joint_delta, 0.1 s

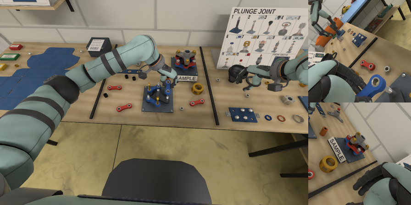R joints 64 99 -64 123 89 -48 43, 466 -322 162, 0 0 -100, 94 34 0, 24, tips 13 21 105, 18 58 106, 3 58 105. L joints 69 29 -51 87 107 -82 -6, 488 -35 111, -1 0 -100, 1 100 0, 12, tips 12 -28 105, 18 -52 105, 3 -52 105. Torso joints 233. Base. Camera 139 3 542, 52 4 -86, 6 -100 -1

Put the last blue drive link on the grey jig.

R500500500500500500500501t500499500m500500500 L481494499494484514481488t501489497i499506498m500505499 B500500500
